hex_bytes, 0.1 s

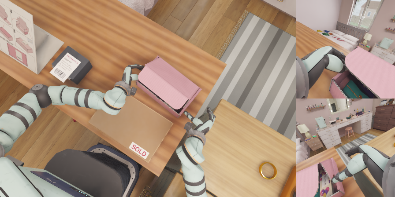R 209 839 167, -21 59 78, 98 15 15, 81, tips 13 -8 104, 18 86 105, 4 88 105. L 4 868 343, 82 47 34, 37 1 -93, 1, tips 16 -34 104, 19 -48 106, 3 -46 104. Base. Camera 976, 2 97 25, 100 -2 0

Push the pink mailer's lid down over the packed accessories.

81985280A8D67B180800080080080080180D7F9800800800800800800800800800FFF800800800800800800800800800800800800
